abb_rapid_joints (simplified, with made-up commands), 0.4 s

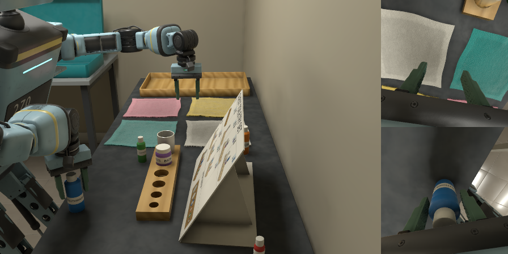R joints 110 51 -109 141 -108 78 -39, 304 -195 62, 0 0 -100, -76 -65 0, 56. L joints 110 46 -81 86 87 -95 -46, 564 294 178, 1 -1 -100, -100 -7 -1, 63. Torso joints 432. Base. Camera 745 -1011 624, -12 91 -40, 99 12 -2
T_ROB_R: MoveAbsJ [110.3,51.2,-109.1,140.7,-108.4,78.3,-38.6], v10, fine, tool0;
T_ROB_R: g_MoveTo 55.8;
T_ROB_L: MoveAbsJ [109.8,45.7,-80.6,86.3,86.8,-95.5,-46.0], v10, fine, tool0;
T_ROB_L: g_MoveTo 63.1;
Set_torso [432.4];
Set_base [0.0,0.0,0.0];

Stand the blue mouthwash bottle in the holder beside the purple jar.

T_ROB_R: MoveAbsJ [110.2,51.2,-109.0,140.7,-108.4,78.4,-38.1], v10, fine, tool0;
T_ROB_R: g_MoveTo 47.8;
Set_base [0.1,0.0,0.0];
